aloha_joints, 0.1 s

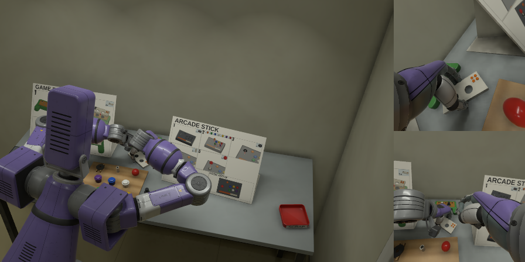R joints 124 46 -74 128 -121 78 -82, 512 -34 184, 8 44 -90, 99 -11 4, 0, tips 32 78 94, 29 110 121, 5 40 64, -10 37 59. L joints 117 34 -92 98 53 -59 54, 601 41 15, 1 -1 -100, -93 36 -1, 49, tips 14 -14 125, 24 -78 125, 6 -78 125, -10 -43 55. Torso joints 293. Base. Camera -601 -822 1400, 70 33 -64, 46 -89 4
[2.039, 0.588, -1.609, 1.718, 0.924, -1.031, 0.945, 0.51, 0.014, -0.014, 0.125, 0.024, -0.078, 0.125, 0.006, -0.078, 0.125, -0.010, -0.043, 0.055, 2.158, 0.796, -1.298, 2.226, -2.114, 1.358, -1.440, 0.00, 0.032, 0.078, 0.094, 0.029, 0.110, 0.121, 0.005, 0.040, 0.064, -0.010, 0.037, 0.059, 0.293, 0.000, 0.000, 0.000]

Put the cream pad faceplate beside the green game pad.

[2.036, 0.588, -1.610, 1.717, 0.919, -1.030, 0.947, 0.36, 0.017, -0.037, 0.120, 0.023, -0.066, 0.124, 0.006, -0.066, 0.122, -0.010, -0.042, 0.056, 2.158, 0.796, -1.298, 2.225, -2.114, 1.358, -1.441, 0.00, 0.032, 0.078, 0.094, 0.029, 0.110, 0.122, 0.005, 0.040, 0.064, -0.010, 0.037, 0.059, 0.293, 0.000, 0.000, 0.000]
